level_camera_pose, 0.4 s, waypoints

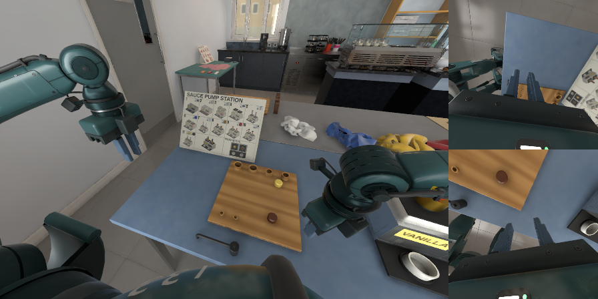R 224 366 161, 8 99 7, 93 -10 34, 44. L -245 259 305, 0 100 0, 34 0 94, 17. Base. Camera 519, 0 63 78, 100 0 0
R556592290508599507593490534044 L439565326500600500534500594017 B500500500

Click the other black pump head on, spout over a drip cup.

R520604289502600502576498565044
